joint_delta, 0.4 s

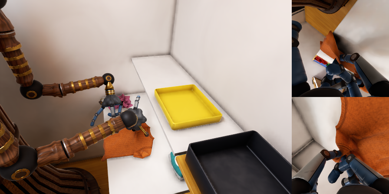R joints 26 0 -41 93 35 -61 -148, 626 51 888, 37 62 -69, -89 45 -6, 1, tips 0 -8 177, -26 0 113, -1 13 180, -139 0 161. L joints 2 -5 2 96 40 -97 -101, 489 98 860, -4 -64 -77, 14 76 -64, 0, tips 0 5 175, 139 0 161, 0 -14 180, 26 0 113. Torso joints 578. Camera 395 -660 1615, 30 75 -59, 94 -35 3

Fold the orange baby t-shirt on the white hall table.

R502498504495504502490499t500505498i500500501m501493496r500500500 L468467469580392540560500t500499500i500500499m500509495r499500500
